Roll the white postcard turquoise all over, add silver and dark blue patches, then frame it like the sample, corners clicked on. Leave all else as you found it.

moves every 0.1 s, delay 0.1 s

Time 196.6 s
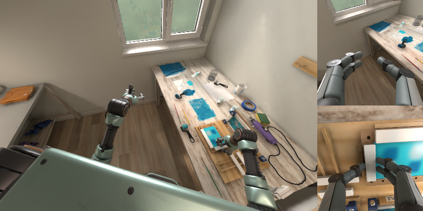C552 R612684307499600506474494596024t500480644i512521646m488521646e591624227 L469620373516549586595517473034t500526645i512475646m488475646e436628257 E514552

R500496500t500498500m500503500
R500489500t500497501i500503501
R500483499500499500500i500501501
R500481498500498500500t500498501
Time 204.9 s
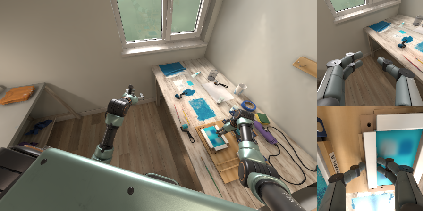C552 R621684331494600498404494474027t500480645i512524646m488524646e593613260 L469620373516549586595517473034t500526645i512475646m488475646e436628256 E514552

R501480497
R501482494t500496500
R505489485t500498501i500499500m500499500
R510496474500500499500
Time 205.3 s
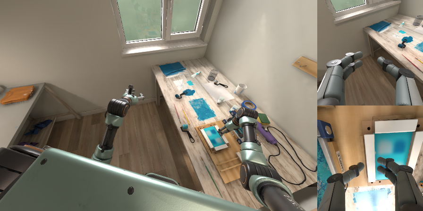C552 R622677330494600499404494474030t500477645i512524647m488524647e594614257 L469620373516549586595517473034t500526645i512475646m488475646e436628256 E514552

R516499461
R520499451501500499500
R523498444501500498500
R523498443501500498500
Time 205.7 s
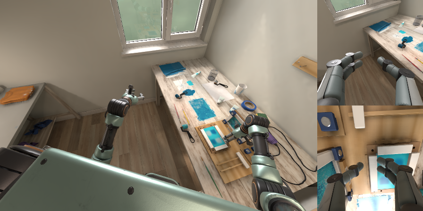C552 R628676315496600499403496474031t500476646i512524647m488524647e601617241 L469620373516549586595517472034t500526645i512475646m488475646e436628256 E514552

R520498450500500498500
R518499457
R513499468500500499500
R507499480
